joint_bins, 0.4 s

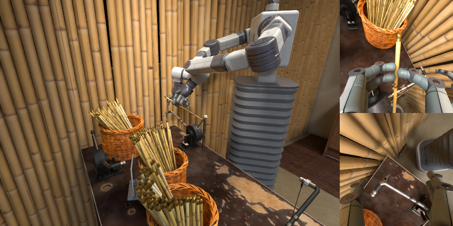R joints 75 -11 -112 59 81 -78 -99, 518 94 204, 3 -21 -98, -100 8 -4, 126, tips 0 -75 145, 12 73 147, -12 74 147. L joints 40 71 -62 116 -146 51 -8, 507 299 284, 65 -3 -76, 29 -91 29, 1, tips 0 10 129, 12 -8 130, -12 -8 130. Torso joints 467. Camera 261 1326 625, 23 -90 -36, -97 -25 -1

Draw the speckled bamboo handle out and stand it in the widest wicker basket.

128 128 128 128 128 128 128 255 128 128 128 128 128 128 128 128 128 148 114 137 100 139 121 79 0 128 128 128 128 128 128 128 128 128 128
